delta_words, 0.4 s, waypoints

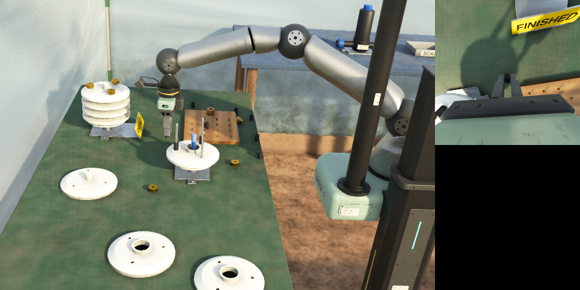R -110 720 1422, -1 100 0, 6 0 100, 13. Base. Camera 774, 3 47 88, 100 -6 0

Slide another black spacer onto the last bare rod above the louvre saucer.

R right 64 up 82 near 108 cw 5 close 13 B500500500
